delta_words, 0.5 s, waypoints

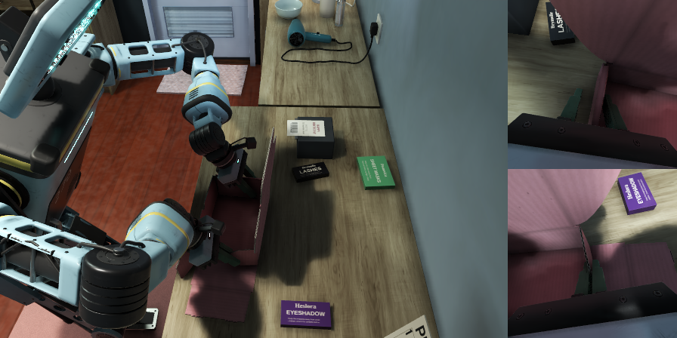R -75 882 585, 65 76 0, -1 1 -100, 3. L -30 881 824, 53 85 -3, -15 7 -99, 38. Base. Camera 914, -2 70 71, 100 3 0

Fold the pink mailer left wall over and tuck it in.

R right 2 down 2 near 6 tipnear 1 cw 2 close 3 L down 3 away 5 tipaway 1 close 2 B500500500
